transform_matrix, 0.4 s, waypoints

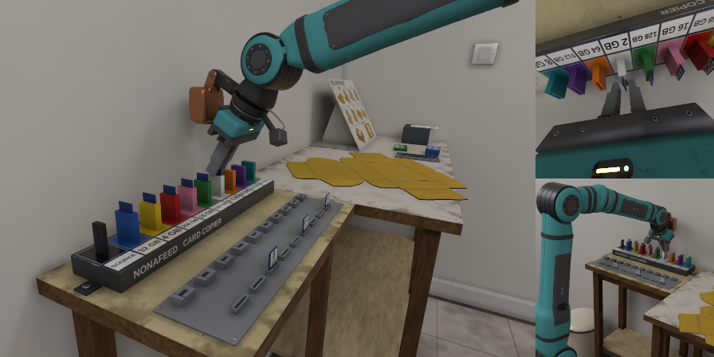R 774 -45 89, 50 1 -87, -1 100 1, 16. Camera 415 482 258, 41 -87 -29, -90 -44 4
matrix: -0.868 -0.008 0.496 0.774 -0.003 1.000 0.010 -0.045 -0.496 0.007 -0.868 0.089; gripper: 0.016

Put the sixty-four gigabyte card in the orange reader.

matrix: -0.865 0.087 0.494 0.771 0.079 0.996 -0.036 -0.044 -0.496 0.007 -0.868 0.115
